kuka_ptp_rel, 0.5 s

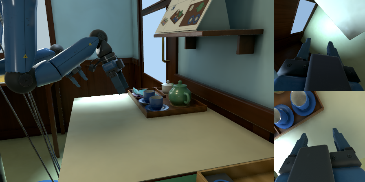R joints -1 -15 134 -18 -101 41, 379 -280 883, 28 -30 -91, -73 -68 0, 76. L joints -11 -22 128 -6 -73 -79, 412 176 844, 55 0 -83, -83 0 -55, 50. Torso joints 666. Base. Camera -141 -984 1088, 63 74 -24, 76 -65 -3

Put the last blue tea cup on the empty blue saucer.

END
